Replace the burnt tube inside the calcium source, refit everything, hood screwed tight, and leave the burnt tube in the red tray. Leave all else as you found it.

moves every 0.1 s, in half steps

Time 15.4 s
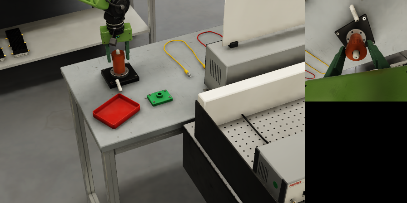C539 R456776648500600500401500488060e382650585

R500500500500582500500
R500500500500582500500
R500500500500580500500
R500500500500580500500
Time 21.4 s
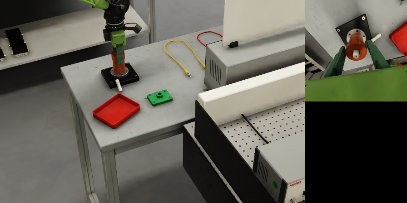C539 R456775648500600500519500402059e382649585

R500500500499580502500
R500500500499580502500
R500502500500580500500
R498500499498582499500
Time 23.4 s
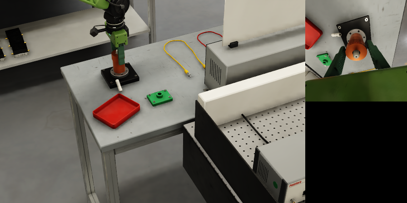C539 R456775648500600500467500594059e382650585

R500500500500582500500
R500500500500582500500
R500500500500580500500
R500500500500580500500
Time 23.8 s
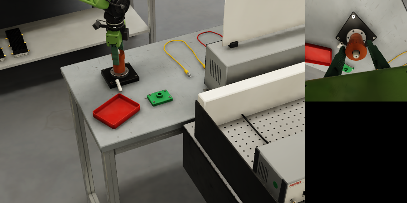C539 R456775648500600500526500597059e382650585

R500500500500582500500
R500500500500578500500
R500500500500564500500
R500500500500548500480
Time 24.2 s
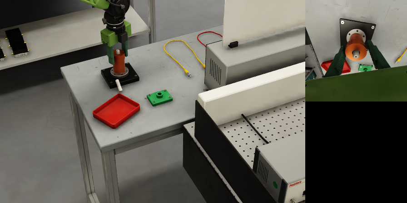C539 R456775648500600500573500569059e382650585

hold
R500500500500498500500
R500500500500476500500
R500500500500458500500
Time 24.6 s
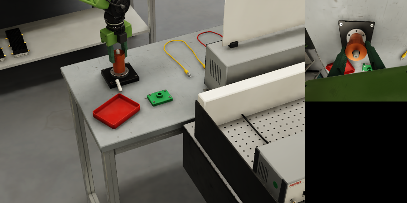C539 R456775648500600500577500564049e382650585

R500500500500440500500
R500500500500426500500
R500500500500420500500
R500500500500418500500
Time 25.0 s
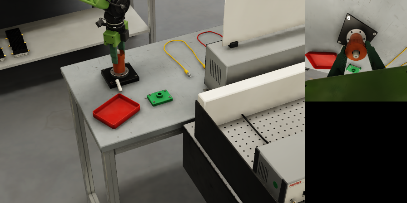C539 R456775648500600500533500594048e382650585

R500500500500418500500
R500500500500420500500
R500500500500420500500
R500500500500418500500
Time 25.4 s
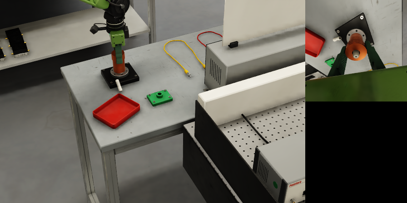C539 R456775648500600500474500597048e382650585

R500500500500418500500
R498500499500418500500
R498500499500420500500
R498500499500420500500
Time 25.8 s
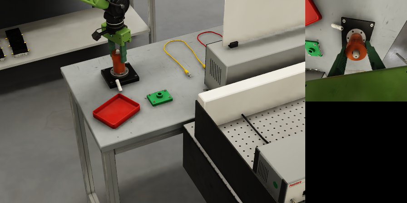C539 R456775648500600500424500565048e382650585

R498500499500418500500
R498500499500418500500
R498500499500418500500
R498500499500420500500
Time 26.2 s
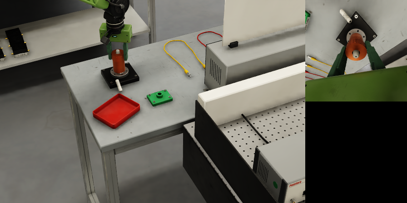C539 R456775648500600500401500510048e382650585

R501500498500420500500
R501500498500418500500
R501500498500418500500
R500500500500420500500
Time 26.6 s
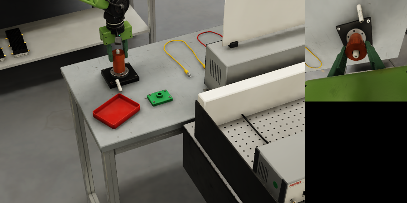C539 R456775648500600500412500452048e382649585

R500500500500420500500
R501500498500418500500
R501500498500418500500
R501500498500418500500
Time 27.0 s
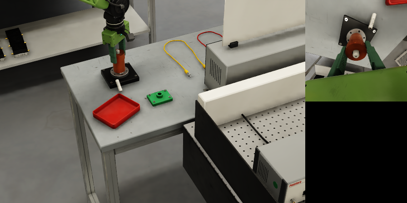C539 R456775648500600500454500411048e382649585

R501500498500418500500
R501500498500420500500
R501500498500420500500
R501500498500422500500
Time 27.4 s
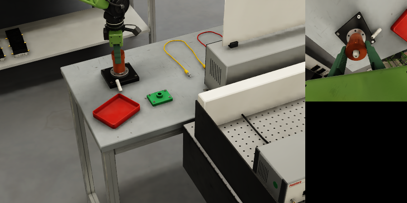C539 R456775648500600500505500400048e382649585

R501500498500434500500
R500500500500452500500
R500500500500474500500
hold
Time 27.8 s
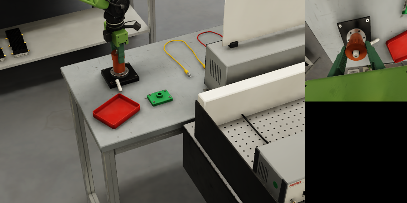C539 R456775648500600500547500412048e382649585

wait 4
R500502500
hold
hold
R500502500500504500511
R500502500500510500500
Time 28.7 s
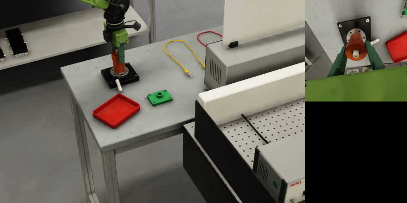C539 R456775648500600500547500412049e382649585

R500502500500524500500
R500500500500540500500
R500500500500560500500
R500498500500574500500
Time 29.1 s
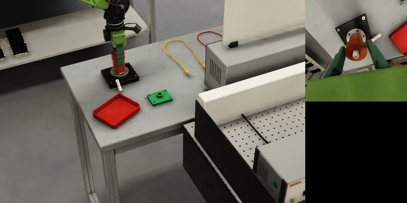C539 R456775648500600500526500403060e382650585

R500498500500580500500
R502500501500582500500
R502502501500582500500
R500500500500580500500
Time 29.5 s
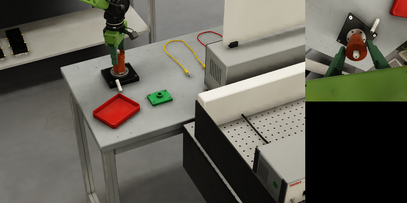C539 R456775648500600500461500408060e382650585

R498500499500580500500
R500500500500582500500
R500500500500582500500
R500500500500580500500
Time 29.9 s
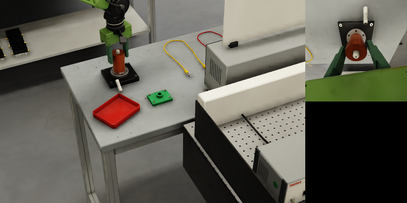C539 R456775648500600500416500446060e382649585

R500500500500580500500
R502500501499582502500
R500500500500582500500
R500500500500580500500
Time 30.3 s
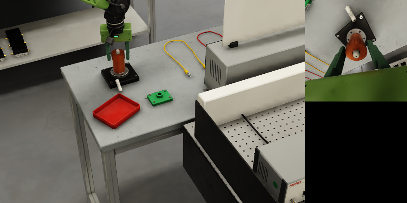C539 R456775648500600500400500496060e382650585

R498500499500580500500
R500500500500582500500
R500500500500582500500
R500498500500580500500
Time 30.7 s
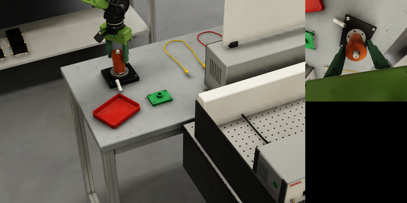C539 R456775648500600500420500559060e382650585

R500500500500580500500
R500500500500582500500
R500500500500582500500
R500500500500580500500
